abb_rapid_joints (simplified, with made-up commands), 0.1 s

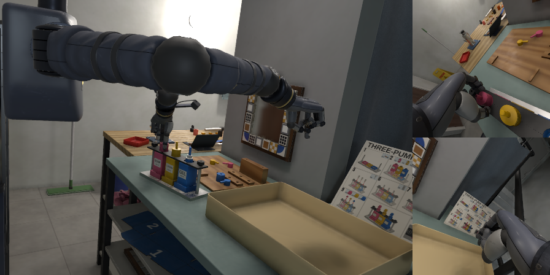R joints 92 62 -95 96 41 -41 60, 688 -331 297, 43 1 -90, 90 -1 43, 0, tips 21 44 80, 18 47 124, 6 44 75, -10 40 66, -22 39 60. L joints 94 19 -114 111 78 -104 170, 435 125 139, 0 0 -100, -23 -97 0, 39, tips 15 -20 124, 23 -74 125, 6 -73 125, -10 -40 66, -22 -39 59. Torso joints 788. Base. Camera 58 -1026 456, 42 88 -22, 91 -40 12
T_ROB_R: MoveAbsJ [92.4,61.8,-95.1,96.3,41.1,-40.9,59.8], v10, fine, tool0;
T_ROB_R: g_MoveTo 0.0;
T_ROB_R: Set_thumb [21.1,43.7,80.3];
T_ROB_R: Set_index [17.7,47.0,124.3];
T_ROB_R: Set_middle [5.8,43.7,74.6];
T_ROB_R: Set_ring [-10.3,40.2,65.8];
T_ROB_R: Set_little [-22.1,39.0,59.7];
T_ROB_L: MoveAbsJ [94.0,18.7,-113.7,111.1,78.4,-104.3,169.6], v10, fine, tool0;
T_ROB_L: g_MoveTo 38.8;
T_ROB_L: Set_thumb [15.1,-19.8,124.4];
T_ROB_L: Set_index [23.4,-74.0,125.1];
T_ROB_L: Set_middle [5.9,-73.4,125.1];
T_ROB_L: Set_ring [-9.9,-40.3,65.9];
T_ROB_L: Set_little [-21.6,-39.2,59.1];
Set_torso [788.1];
Set_base [0.0,0.0,0.0];

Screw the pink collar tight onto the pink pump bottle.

T_ROB_R: MoveAbsJ [92.4,61.8,-95.1,96.3,41.1,-40.8,59.8], v20, fine, tool0;
T_ROB_R: Set_thumb [21.1,43.9,80.0];
T_ROB_R: Set_index [17.5,47.7,124.8];
T_ROB_R: Set_ring [-10.3,40.2,65.7];
T_ROB_R: Set_little [-22.5,38.3,60.0];
T_ROB_L: MoveAbsJ [94.1,18.7,-113.8,111.3,78.1,-104.2,169.3], v10, fine, tool0;
T_ROB_L: g_MoveTo 34.2;
T_ROB_L: Set_thumb [15.2,-23.8,124.4];
T_ROB_L: Set_index [23.4,-71.0,125.1];
T_ROB_L: Set_middle [5.9,-70.4,125.1];
T_ROB_L: Set_ring [-9.9,-40.2,66.0];
T_ROB_L: Set_little [-21.4,-39.3,59.2];
